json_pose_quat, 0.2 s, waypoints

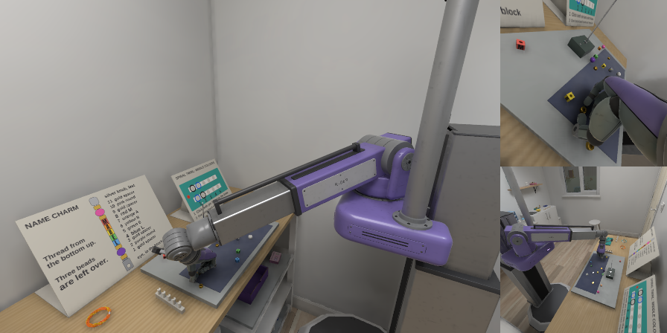R 510 405 816, 0 0 -100, 20 -98 0, 5, tips 17 30 104, 18 64 104, 7 36 87, -9 31 78, -18 32 70. Camera 37 866 1398, 49 -82 -30, -86 -51 0
{"arm": {"position": [0.510, 0.405, 0.816], "rotation": [0.000, -0.995, -0.100, 0.002], "gripper": 0.005, "thumb": [0.017, 0.030, 0.104], "index": [0.018, 0.064, 0.104], "middle": [0.007, 0.036, 0.087], "ring": [-0.009, 0.031, 0.078], "little": [-0.018, 0.032, 0.070]}}

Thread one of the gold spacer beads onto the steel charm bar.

{"arm": {"position": [0.510, 0.405, 0.815], "rotation": [0.001, -0.995, -0.100, 0.002], "gripper": 0.003, "thumb": [0.017, 0.033, 0.104], "index": [0.018, 0.062, 0.104], "little": [-0.018, 0.032, 0.071]}}
